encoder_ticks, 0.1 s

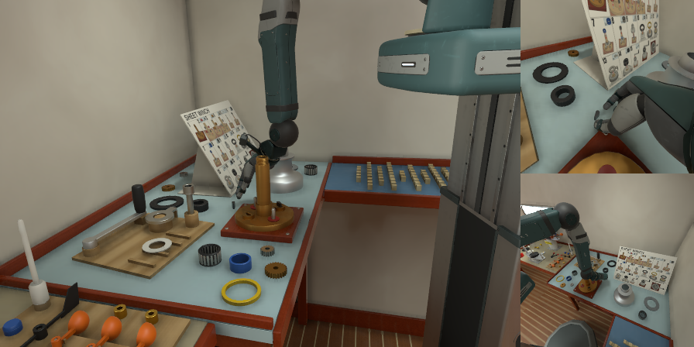R joints 44 75 108 -43 51, 444 -318 50, 49 18 -85, 13 -98 -14, 14, tips 15 26 125, 15 68 125, 6 43 74. Torso joints 860. Base. Camera 379 646 408, 0 -95 -30, -100 1 -4
2546,2907,3276,1554,2631,14,15,26,125,15,68,125,6,43,74,860,0,0,2048

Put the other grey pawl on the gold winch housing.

2539,2922,3239,1575,2632,14,15,25,124,15,68,125,6,43,74,860,0,0,2048
